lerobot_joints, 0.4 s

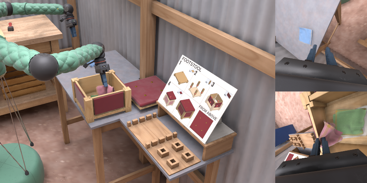R joints 105 73 -118 119 -111 96 49, 635 -525 195, -1 -45 -89, 5 89 -45, 8. L joints 62 62 -65 103 -82 77 45, 754 341 170, 0 -43 -90, -17 89 -42, 30. Torso joints 721. Base. Camera 43 -1941 1103, 42 74 -53, 87 -49 1
{"right_j1.pos": 105.4, "right_j2.pos": 72.8, "right_j3.pos": -117.9, "right_j4.pos": 118.8, "right_j5.pos": -110.8, "right_j6.pos": 95.7, "right_j7.pos": 49.4, "right_grip.pos": 8, "left_j1.pos": 62.1, "left_j2.pos": 62.2, "left_j3.pos": -65.4, "left_j4.pos": 102.6, "left_j5.pos": -82.2, "left_j6.pos": 76.8, "left_j7.pos": 44.9, "left_grip.pos": 27, "t1.pos": 721.4, "forward.pos": 0.0, "left.pos": 0.0, "turn_left.pos": 0.0}

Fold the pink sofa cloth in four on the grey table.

{"right_j1.pos": 105.2, "right_j2.pos": 73.9, "right_j3.pos": -116.3, "right_j4.pos": 118.8, "right_j5.pos": -107.3, "right_j6.pos": 92.8, "right_j7.pos": 48.3, "right_grip.pos": 5, "left_j1.pos": 62.1, "left_j2.pos": 62.2, "left_j3.pos": -65.4, "left_j4.pos": 102.6, "left_j5.pos": -82.2, "left_j6.pos": 76.8, "left_j7.pos": 44.9, "left_grip.pos": 27, "t1.pos": 721.4, "forward.pos": -0.2, "left.pos": 0.0, "turn_left.pos": 0.0}
